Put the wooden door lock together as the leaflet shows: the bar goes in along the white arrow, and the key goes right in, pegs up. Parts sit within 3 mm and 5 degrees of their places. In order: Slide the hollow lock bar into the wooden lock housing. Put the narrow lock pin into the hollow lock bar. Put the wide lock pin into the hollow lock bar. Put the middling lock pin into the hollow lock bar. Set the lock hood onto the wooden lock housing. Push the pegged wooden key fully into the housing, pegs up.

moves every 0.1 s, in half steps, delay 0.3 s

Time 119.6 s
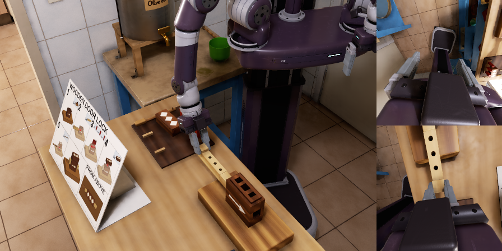C542 R503725468522590463413501450026e504605499 L621665486500600501401500485094e631553528

hold
hold
R510498487
R518498470e511502477
R528498452e518500465 Le500504506
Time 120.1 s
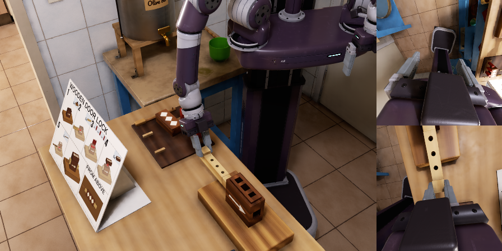C542 R504725465522590463413501450026e505606498 L621665486500600501401500485094e631553528

R534498443
R536498438
R536496438
R535498436499498499500
R535498439
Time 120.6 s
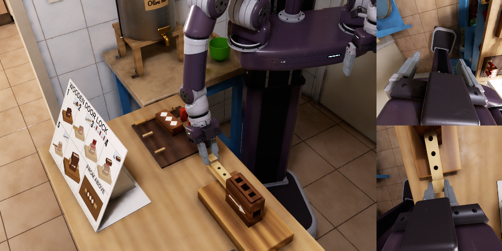C542 R510725455522590463413501450026e509606491 L621665486500600501401500485094e632553528

R531498446
R527498456
R520498469
R514498477
R510498482
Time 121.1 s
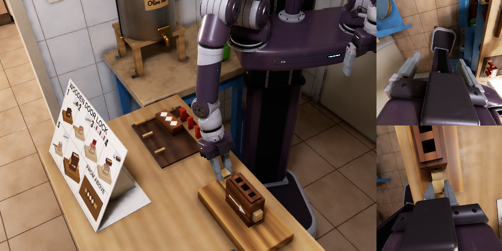C542 R518725441522591464414501449026e516607482 L621665486500600501401500485094e632553528

R508498486
R506498491
hold
hold
hold
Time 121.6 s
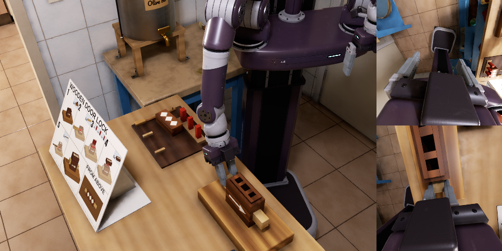C542 R521725435522591464414501449026e519608478 L621665486500600501401500485094e632553528

R503498494500500500514
hold
hold
hold
R503488497
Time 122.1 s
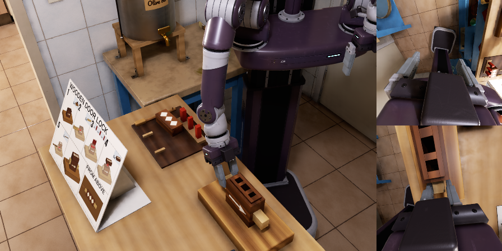C542 R521725435522591464414501449040e519608478 L621665486500600501401500485094e632553528

R503470497
R503458500
R500460503
R495470523
R483476554e488474535
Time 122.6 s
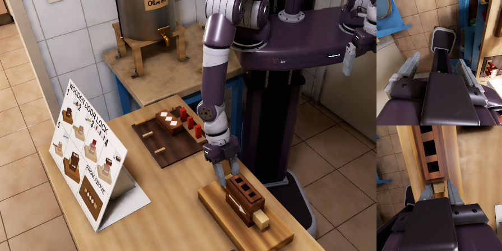C542 R521721435522591464414501449040e519605478 L621665486500600501401500485094e632553528

R474480584e481474551 Le500498500
R468484601500502500500e476476561
R465486612e475480568
R465486612e471478567 Le500500503
R467488611501500501496e471482567
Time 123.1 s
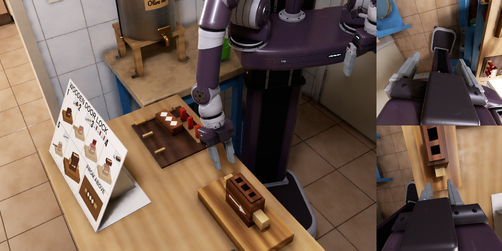C542 R517715446522590463414501449040e518597486 L621665486500600501401500485094e631553528

R465488612e468480567 Le500502500
R465486612
R467488611
R465488612
R465488612503502500500
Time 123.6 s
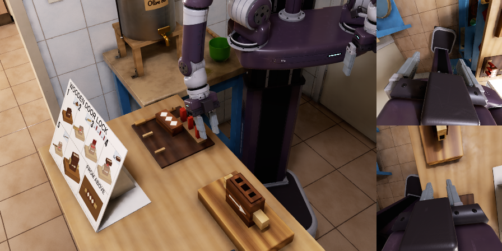C542 R508711475521590462413500450036e510592504 L621665486500600501401500485094e631553528

R467486611
R467486611
R472490596
R481494574
R489496545506500500500
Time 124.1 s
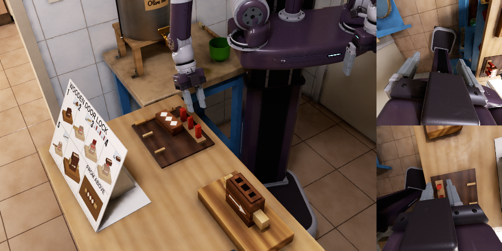C542 R498707503521590461413499451036e502588523 L621665486500600501401500485094e631553528

hold
R501498504
hold
hold
R500504500e504508499 L503504500e500506503
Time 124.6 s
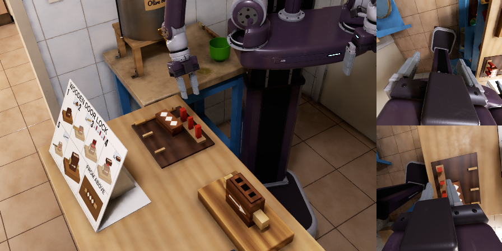C542 R494706516521591463413500451036e500587534 L621665486500600501401500485094e631553528

R500516500e504520499 L501516501e501520504
R501532499e503534500 L503532500e501536504
R503544500e500546500 L501546499e500548503
R503554500e499554501 L501554499e499552496
R501556499e496558501 L501558499e497550492
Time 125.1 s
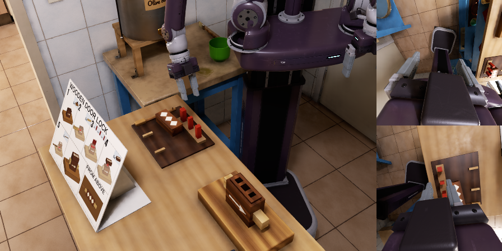C542 R494708516521591463413501451036e500588534 L621667486500600501401500485094e631554528

R501552499e496554501 L503554500e499548493
R503546500e500548500 L503546500e500546500
R501534501e506536500 L503534500e503542511
R501516501e507522499 L503518500e503530514
hold
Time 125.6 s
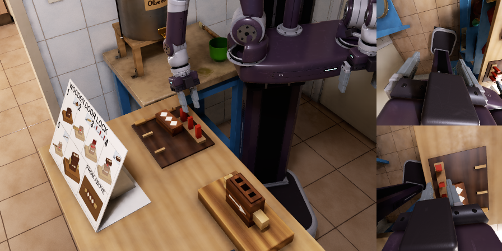C542 R494722516521591464413501451036e499602534 L621681486500600501401500485094e631567527

hold
R501500499
hold
hold
R501508496
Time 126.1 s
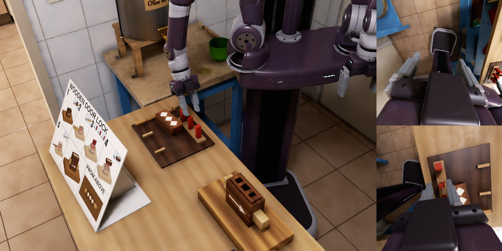C542 R494726516521591463413501451036e501606534 L621684486500600501401500485094e632573529

R500520492499500501500
R499528490e497530497 Le500498500
R500530494e499532499 L500500500
R501520499
hold
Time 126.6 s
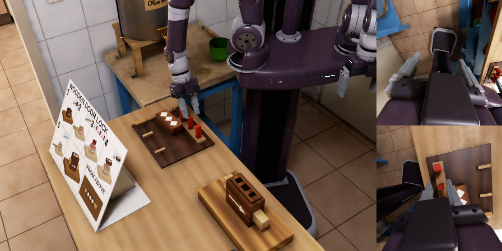C542 R494729515521591463413500451036e499608533 L621684486500600501401500485094e632573529

hold
hold
R501500499500500500464
hold
hold
hold
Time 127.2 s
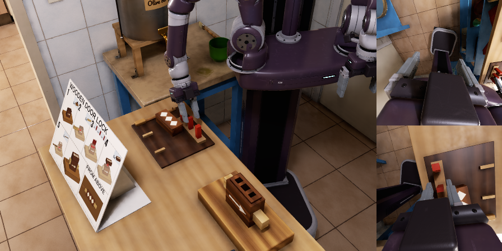C542 R494732515520591463413500451036e499613533 L621685486500600501401500485094e632574529

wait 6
R501480499
R501458499
R503432497
R508416491
R521418464e551432474
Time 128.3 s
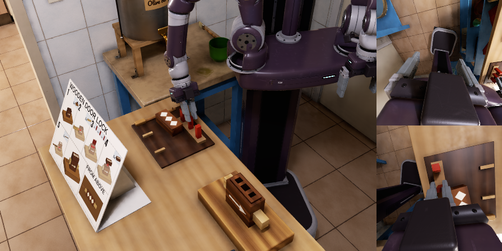C542 R494731515520591463413500451017e500612533 L621685486500600501401500485094e632574529

R536432438499498499500e537438463 Le499494490
R546448416e524446456 Le499498496
R550462406e521458453 Le500504503
R554470402e527470450 Le500504503
R556476403e532478453 Le500504503
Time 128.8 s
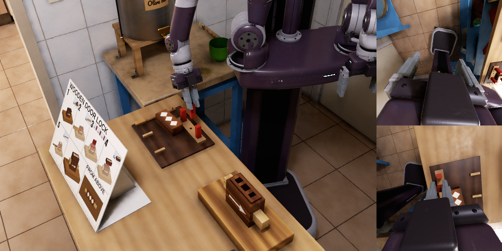C542 R497712508520591464413500451017e511595527 L621684486500600501401500485094e631573528

R557476402496500499500e536482454 Le500504503
R556476403
R556476401496498499500e535488459 Le501502501
R554476402e528488457 Le501502501
R554476402e527490456 Le500504500
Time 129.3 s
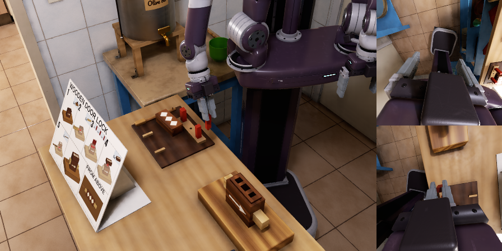C542 R511705484520591465413500451017e519587514 L621685486500600501401500485094e632573529

R554478402
R553476401
R549476399
R546476396497498497500
R542476395
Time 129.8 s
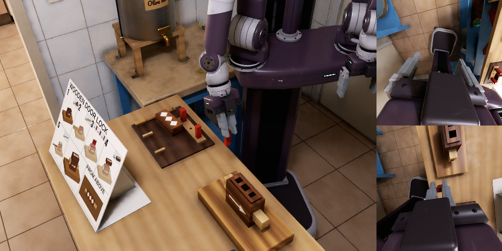C542 R524700459520591464413500450017e527584503 L621685486500600501401500485094e632574529

R532476394
R522478392
R509482394
R498490400
R494506427
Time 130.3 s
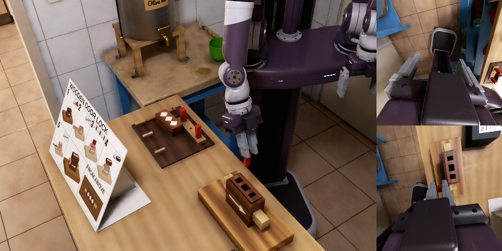C542 R535695435521591464414500449017e532583489 L621685486500600501401500485094e632574529

R497518458499500501500
R500514483
hold
hold
hold
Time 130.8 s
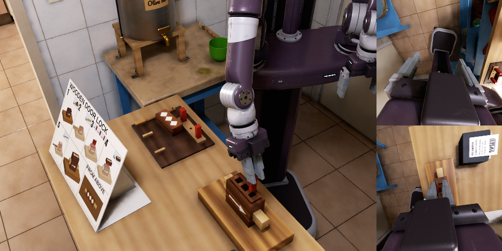C542 R536695411521591464414500449017e532589476 L621685486500600501401500485094e632574529

hold
hold
R500498503
R500496506
hold
hold
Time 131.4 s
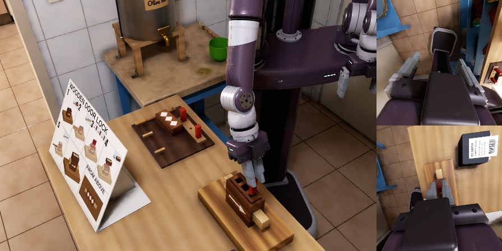C542 R536696410521591464414500449017e532590475 L621685486500600501401500485094e632574529

hold
R501508504496502499500
R500518508494504497500
R500518508496504499500
R500510506
